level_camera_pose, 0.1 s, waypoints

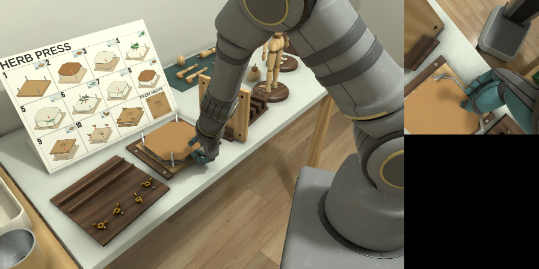R -34 541 641, -60 53 59, 42 84 -33, 13, tips 12 27 105, 18 52 105, 4 53 105. Base. Camera 586, -2 61 79, 100 2 0
R492635410440553559542584467013t500500500i500500500m500500500 B500500500

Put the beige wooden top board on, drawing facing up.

R493633409440553559542584467014
